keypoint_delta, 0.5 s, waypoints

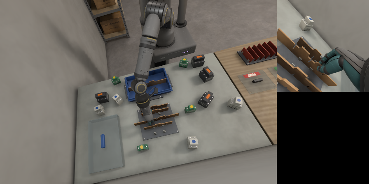R -54 708 205, 0 100 0, 18 0 -98, 3, tips 13 31 105, 18 47 106, 4 48 106. Base. Camera 773, -15 87 46, 99 17 0

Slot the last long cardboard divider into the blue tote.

R500502500501500495499500504t501508498i499493498m500497498 B501501500
